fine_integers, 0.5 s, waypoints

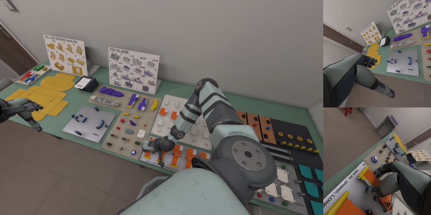R 327 -81 24, -1 4 -100, 76 65 2, 33, tips 13 14 105, 21 60 106, 5 60 105, -9 36 47. L 520 213 389, 0 0 -100, -100 0 0, 81, tips 13 10 103, 18 -89 104, 3 -89 105, -11 -90 102. Base. Head -31 54. Camera 116 -38 748, 50 -30 -81, -52 -85 0
32685,-8114,2404,-13115,-28267,-540,3339,1328,1409,10470,2051,6007,10594,528,6008,10524,-903,3600,4684,52003,21306,38878,22204,-22204,-26,8060,1260,1028,10332,1775,-8898,10428,337,-8947,10526,-1057,-9014,10208,0,0,0,-5486,9477

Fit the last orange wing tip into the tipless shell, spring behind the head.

32718,-8206,2388,-13062,-28224,-620,4293,1343,847,10462,2054,6738,10596,525,6693,10521,-905,3552,4830,51997,21305,38885,22206,-22202,-25,8060,1259,1027,10332,1776,-8898,10428,337,-8947,10526,-1057,-9014,10208,-26,-27,1,-5483,9476
